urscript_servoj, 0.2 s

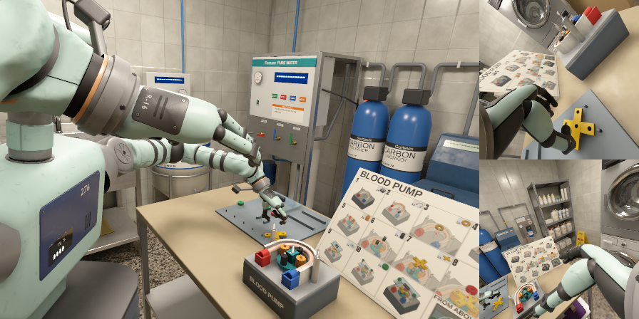R joints 79 98 -15 134 -102 78 -89, 374 -155 438, 22 80 -56, 96 -29 -4, 81, tips 13 -10 103, 18 89 104, 3 90 105. L joints 36 80 -31 97 110 -50 -17, 538 360 62, 17 -2 -99, -71 69 -14, 26, tips 13 -13 91, 13 -65 92, 5 -37 62. Torso joints 226. Base. Camera 402 -474 516, 1 96 -28, 100 0 5
servoj([1.3872, 1.7036, -0.2546, 2.3375, -1.7721, 1.3560, -1.5595]) # right
rq_move(0) # right
set_thumb([0.013, -0.010, 0.103]) # right
set_index([0.018, 0.089, 0.104]) # right
set_middle([0.003, 0.090, 0.105]) # right
servoj([0.6327, 1.3893, -0.5466, 1.6857, 1.9272, -0.8730, -0.3046]) # left
rq_move(174) # left
set_thumb([0.013, -0.013, 0.091]) # left
set_index([0.013, -0.065, 0.092]) # left
set_middle([0.005, -0.037, 0.062]) # left
set_torso([0.226])
set_base([0.000, 0.000, 0.0000])

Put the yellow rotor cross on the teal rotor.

servoj([1.3866, 1.7049, -0.2528, 2.3381, -1.7704, 1.3555, -1.5594]) # right
servoj([0.6467, 1.3777, -0.5702, 1.6572, 1.9209, -0.9047, -0.2936]) # left
rq_move(175) # left
set_thumb([0.013, -0.013, 0.090]) # left
set_middle([0.006, -0.037, 0.062]) # left
